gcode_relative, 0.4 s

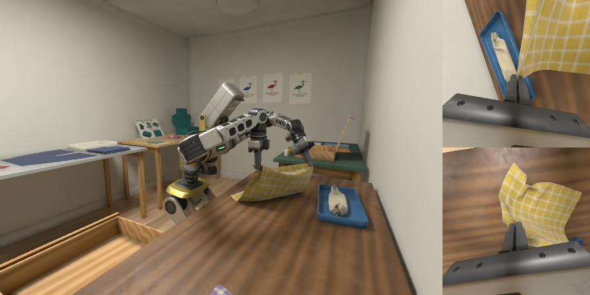R 394 -212 970, 0 10 -99, -4 99 10, 3. L 576 2 951, 44 -36 -82, -64 52 -57, 2. Base. Camera 669 -1086 1203, -45 88 -17, 89 46 0

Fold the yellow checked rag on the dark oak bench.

T1 G91 G1 X14.4 Y-12.4 Z-2.4 A-0.7 B0.1 C2.1 S3.3
T2 G91 G1 X6.4 Y-5.3 Z-1.4 A-0.4 B-0.5 C1.4 S0.0
